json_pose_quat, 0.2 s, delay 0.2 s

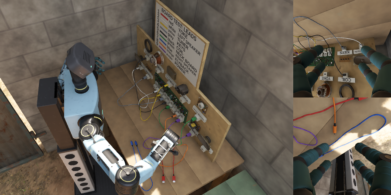R 358 -261 146, -29 16 -94, -49 -87 0, 44, tips 19 -30 131, 19 30 131, -19 30 131, -19 -30 131. L 151 464 187, 74 -10 -67, 13 99 0, 65, tips 18 41 131, 19 -41 131, -19 -41 131, -19 41 131. Base. Camera 182 -859 1318, 15 65 -75, 98 -22 0
{"right": {"position": [0.358, -0.261, 0.146], "rotation": [0.042, -0.952, 0.253, 0.165], "gripper": 0.044, "thumb": [0.019, -0.030, 0.131], "index": [0.019, 0.030, 0.131], "middle": [-0.019, 0.030, 0.131], "ring": [-0.019, -0.030, 0.131]}, "left": {"position": [0.151, 0.464, 0.187], "rotation": [0.405, 0.062, 0.912, -0.027], "gripper": 0.065, "thumb": [0.018, 0.041, 0.131], "index": [0.019, -0.041, 0.131], "middle": [-0.019, -0.041, 0.131], "ring": [-0.019, 0.041, 0.131]}, "base": [0.000, 0.000, 0.000]}

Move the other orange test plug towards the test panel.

{"right": {"position": [0.395, -0.256, 0.096], "rotation": [0.042, -0.953, 0.253, 0.160], "ring": [-0.019, -0.029, 0.131]}, "left": {"position": [0.152, 0.464, 0.187], "gripper": 0.066}}
